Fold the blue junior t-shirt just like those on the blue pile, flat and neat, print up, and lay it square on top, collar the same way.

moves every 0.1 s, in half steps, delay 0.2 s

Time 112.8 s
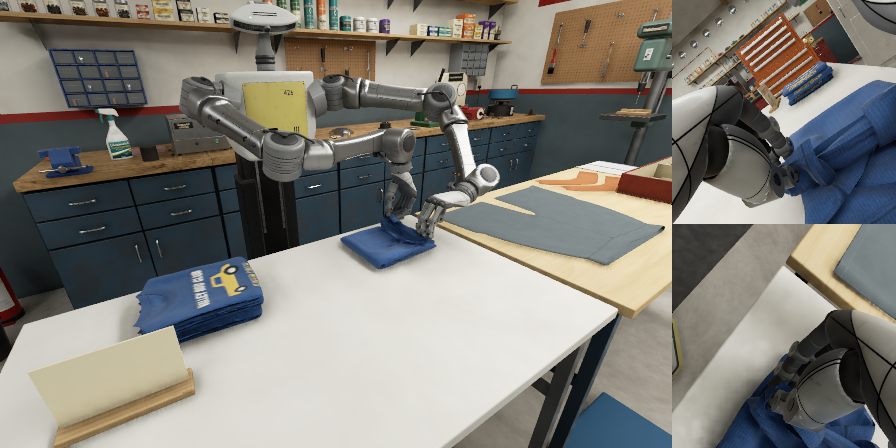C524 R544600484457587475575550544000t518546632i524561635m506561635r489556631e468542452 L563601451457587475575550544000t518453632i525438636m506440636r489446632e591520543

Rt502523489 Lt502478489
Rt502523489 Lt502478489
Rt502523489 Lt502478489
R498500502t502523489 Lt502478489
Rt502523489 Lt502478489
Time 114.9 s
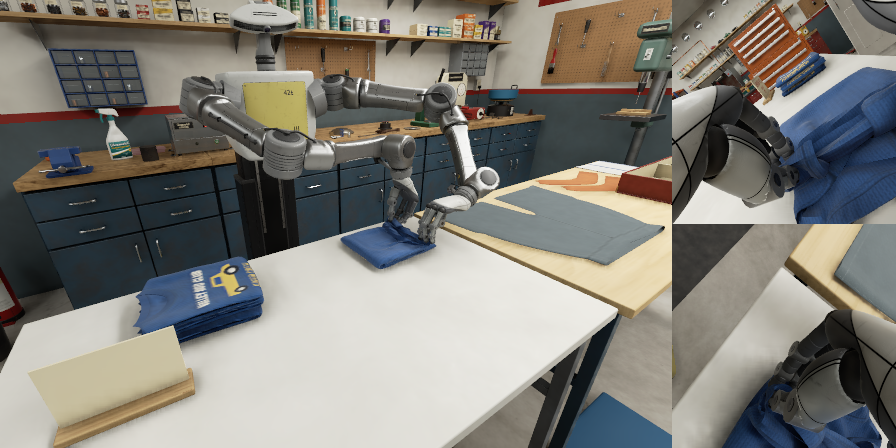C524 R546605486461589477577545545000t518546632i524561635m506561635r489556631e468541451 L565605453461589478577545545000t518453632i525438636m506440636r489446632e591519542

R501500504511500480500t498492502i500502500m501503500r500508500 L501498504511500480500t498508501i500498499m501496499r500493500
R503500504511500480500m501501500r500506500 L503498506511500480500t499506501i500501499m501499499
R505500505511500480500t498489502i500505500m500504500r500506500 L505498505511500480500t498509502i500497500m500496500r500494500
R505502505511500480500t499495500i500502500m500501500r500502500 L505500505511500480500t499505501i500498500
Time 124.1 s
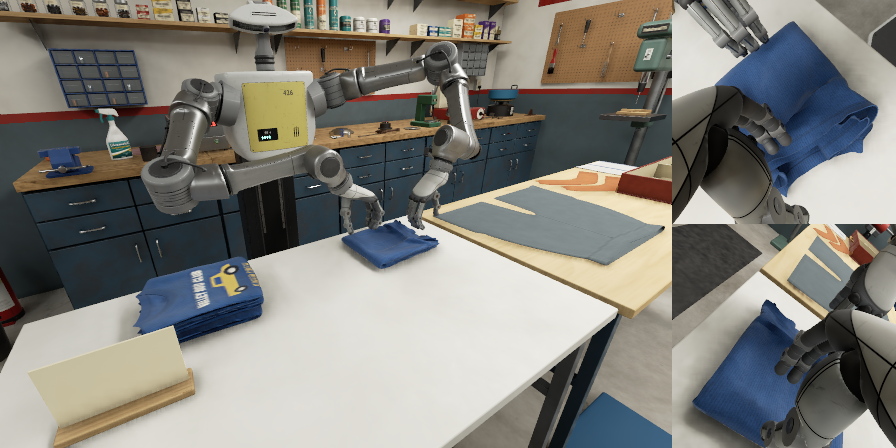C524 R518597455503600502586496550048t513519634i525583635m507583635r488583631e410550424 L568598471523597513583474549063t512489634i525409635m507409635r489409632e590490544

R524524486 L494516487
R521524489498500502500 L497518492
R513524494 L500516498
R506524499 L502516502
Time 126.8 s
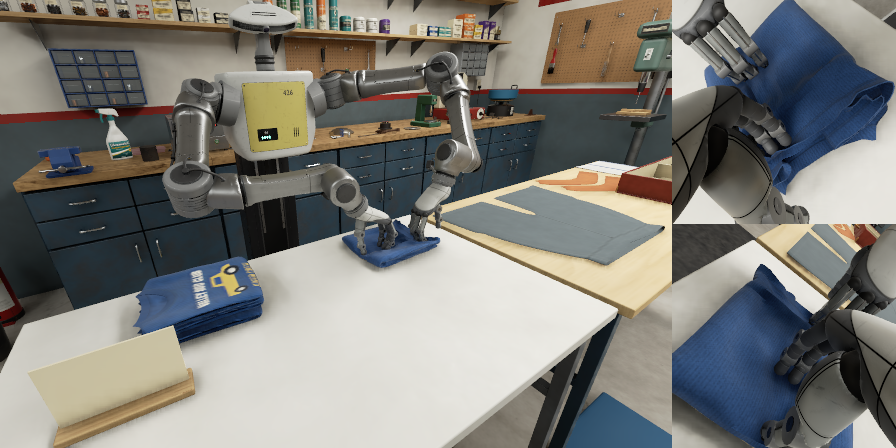C524 R525610449502600501586498550048t513519634i525583635m506583635r488583631e418555427 L570607468522597513583474549064t512489633i525409635m506409635r489409632e590498539

Rt500498500i500501501 L511498506
L511496506
Rm500500499 L511496504m500501500
Ri499501500 L515496504
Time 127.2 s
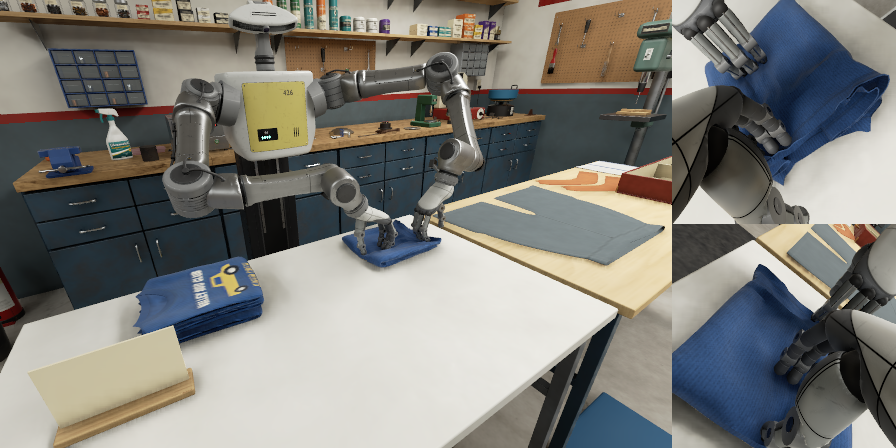C524 R526610449502600501586498550048t513518634i525583635m507583636r488583631e418554427 L572607469522597513583474549064t512489633i525409635m507408635r489409632e591498541

L519498503
Rm500501500 L521500505
L519502505
L519504507
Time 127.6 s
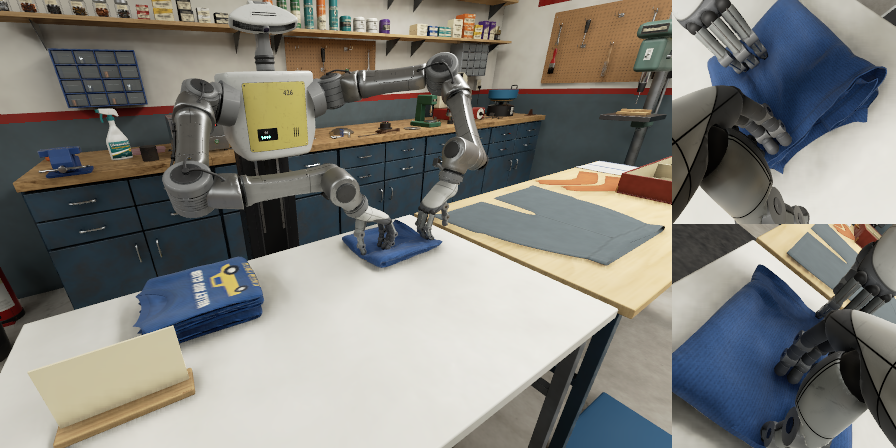C524 R526610449502600501586498550048t513518634i525583636m507583635r488583631e418554427 L576606469522597513583474549064t512489633i525409635m507409635r489409632e591498542

L522504509
L522502511
Rm499500501 L520500511
Rt500499500 L518498510
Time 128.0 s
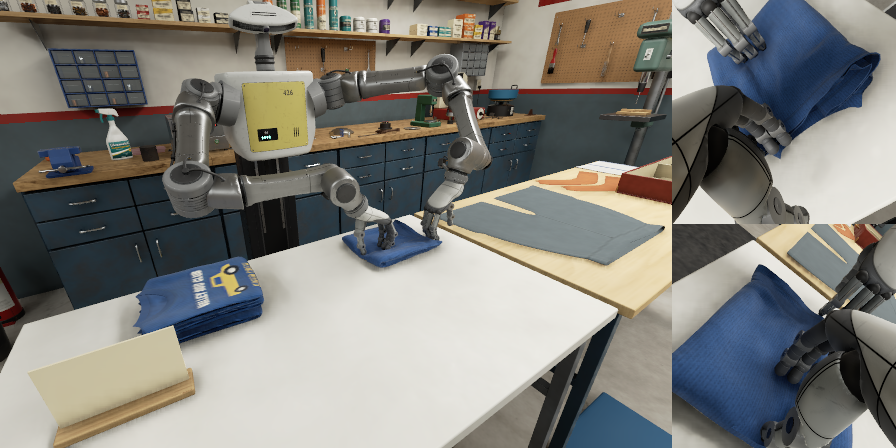C524 R525610449502600501586498550049t513518634i524583636m507583635r488583631e418554427 L580606470523597513583474549064t512489633i525409635m507409635r489409632e592499544

Ri501501500 L515492508
Ri501501499 L511482506
Rm500501500 L508472503
L506466499
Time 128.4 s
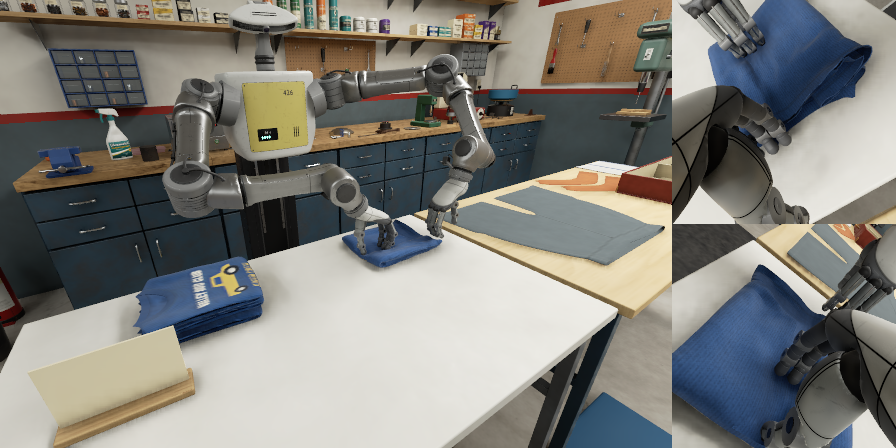C524 R525610449502600501586498550048t513519634i525583636m506583636r488583631e418554427 L583606472522597513583474549064t512489633i525409635m507409635r489409632e592499546

Ri500501500 L501464494
L499478496
hold
Ri500501501m501501500
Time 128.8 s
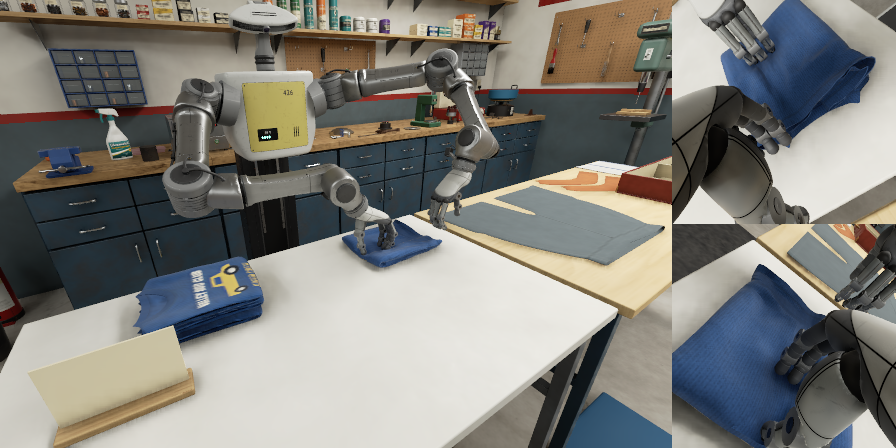C524 R525610449502600501586498550048t513519634i525583635m506583635r488583631e418555427 L584598471523597513583474549064t512489633i525409635m507409635r489409632e592495547

hold
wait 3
R499500504t500502500i500498500m500498500r500498500 L496498499t500497501i500503500m500503500r500502500
R499496504500500500500t501504500i500495500m500494500r500495500 L491496493t501493501i500506500m500506500r500506500
R499488504500500498500t501505500i500495500m500495500 L482494487t502490500i500509500m500509500r500509500
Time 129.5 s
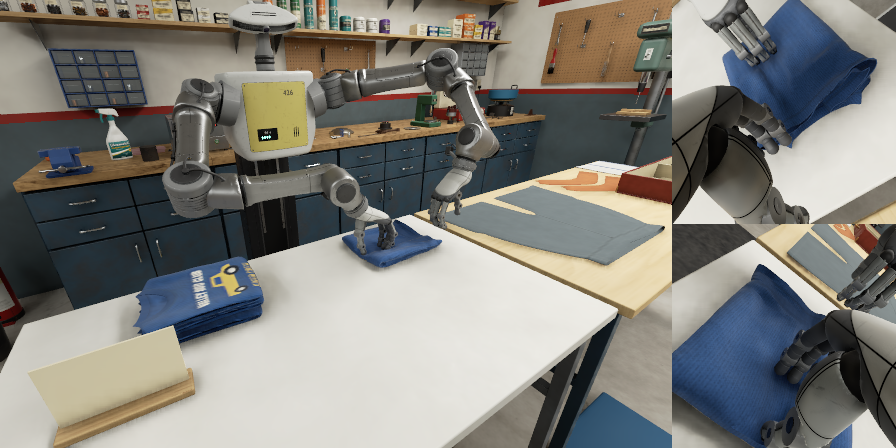C524 R525610449502600501586498550048t513519634i525583636m507583635r488583631e418554427 L585598471523597513583474549064t512489633i525409635m507409635r489409632e592495547

R499480504i500495500m500495500r500495500 L473490480498500502500t502489500i500510500m500510500r500510500
R497474505502500498500t501504500i500494500m500495500r500495500 L463488471t502490500i500511500m500511500r500511500
R495472507502500498500 L457488466498500502500t500499500i500502500m500501500r500506500e482500444
R493474507502500498500t501504500 L450490465498500502500t501489498i499507499m500504499r500505500e479500440
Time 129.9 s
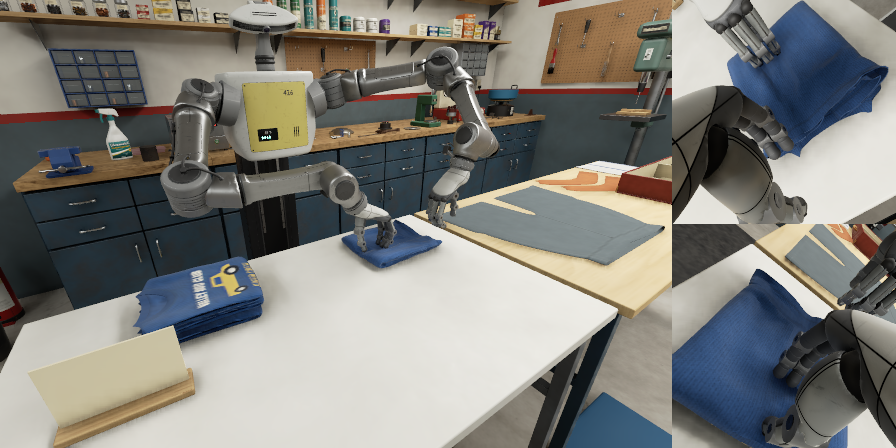C524 R525607449503600501586497550039t514523634i525578636m507578635r488578631e417554427 L581596467522597513584475549045t514479634i525419635m507418635r489418632e591494544

R491478509501500496500t500504499i500497499r500497500 L448492465499500504500t500499500i500502500m500503500
R486484514501500496500t501514497i499491498m499496499r500494500 L446496464497500505500i500501500m500502500
R479486521503500495500t500501500i500501500m500499500r501500500 L442502464t500492498i500505499m500503499
R472486526503500495500t500503500i500499500m500498500r500502500e467498495 L438504465497500505500t500500501i500501500m500501500
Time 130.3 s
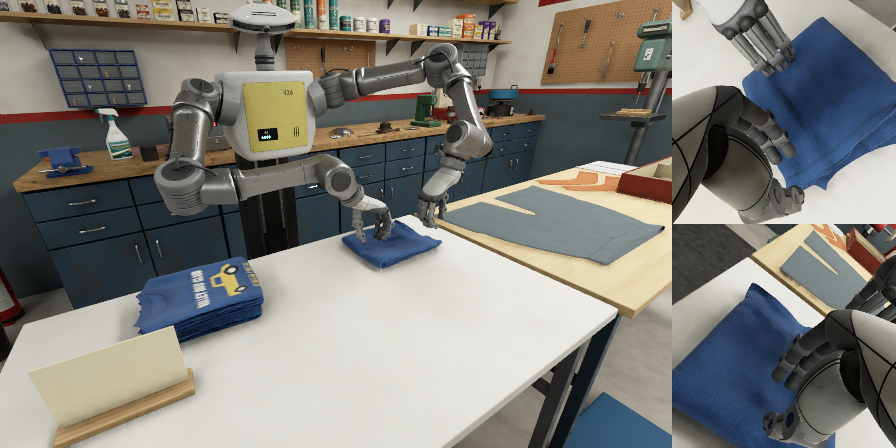C524 R524602450505600503586494550030t515528634i525573635m507574635r488574631e414552426 L570594459520597512584477549029t515470633i525426635m507425635r489425632e588492537

R470488527503500495500t499494502i500505501m500502501e465500495 L434504461497500505500t500496499i500502500m500502500
R470492527 L434506461497500505500t500491498i499505499m500504500
R472496526503500495500 L434506461497500505500t500502500i500499500m500500501
R475500524503498495500 L436506465497500505500m500499500
